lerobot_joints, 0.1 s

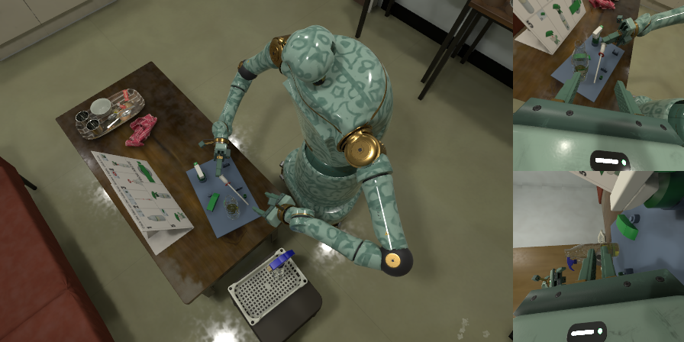R joints 34 43 -51 91 -31 26 -52, 540 -109 604, 50 85 -17, 12 -26 -96, 11. L joints 75 74 -85 134 -114 24 -19, 454 142 732, 32 -76 -57, -92 -38 0, 62. Torso joints 122. Base. Camera 632 549 1866, -17 -42 -89, -89 45 -4
{"right_j1.pos": 34.1, "right_j2.pos": 42.6, "right_j3.pos": -51.3, "right_j4.pos": 91.2, "right_j5.pos": -30.9, "right_j6.pos": 26.4, "right_j7.pos": -52.5, "right_grip.pos": 10, "left_j1.pos": 74.6, "left_j2.pos": 74.4, "left_j3.pos": -84.6, "left_j4.pos": 134.3, "left_j5.pos": -114.0, "left_j6.pos": 24.3, "left_j7.pos": -18.5, "left_grip.pos": 57, "t1.pos": 121.9, "forward.pos": 0.0, "left.pos": 0.0, "turn_left.pos": 0.0}

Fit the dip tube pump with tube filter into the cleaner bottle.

{"right_j1.pos": 35.0, "right_j2.pos": 42.9, "right_j3.pos": -53.0, "right_j4.pos": 92.1, "right_j5.pos": -32.0, "right_j6.pos": 23.1, "right_j7.pos": -51.7, "right_grip.pos": 0, "left_j1.pos": 74.6, "left_j2.pos": 74.4, "left_j3.pos": -84.6, "left_j4.pos": 134.3, "left_j5.pos": -114.1, "left_j6.pos": 24.3, "left_j7.pos": -18.5, "left_grip.pos": 57, "t1.pos": 121.9, "forward.pos": 0.0, "left.pos": 0.0, "turn_left.pos": 0.0}
